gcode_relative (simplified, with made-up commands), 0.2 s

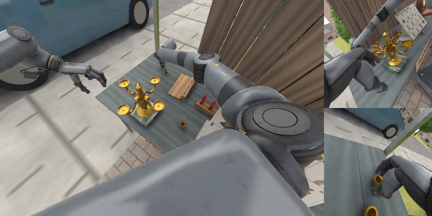R 798 -318 30, 0 0 -100, 99 -17 0, 46, tips 17 16 123, 26 78 124, 6 78 124, -13 40 67. L 553 128 205, -26 -19 -95, 0 98 -20, 67, tips 17 -5 124, 27 -88 125, 6 -88 125, -13 -41 67. Base. Head -23 59. Camera 113 -26 591, 47 -20 -86, -39 -92 0

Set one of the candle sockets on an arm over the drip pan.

T1 G91 G1 X0.0 Y0.0 Z0.0 A0.0 B0.0 C0.0 S44.2
T1 M100 (thumb) 0.0 2.7 0.0
T1 M100 (index) -0.1 -2.0 0.0
T1 M100 (middle) 0.0 -2.6 0.0
T2 G91 G1 X0.0 Y0.0 Z0.0 A0.0 B0.0 C0.0 S67.4
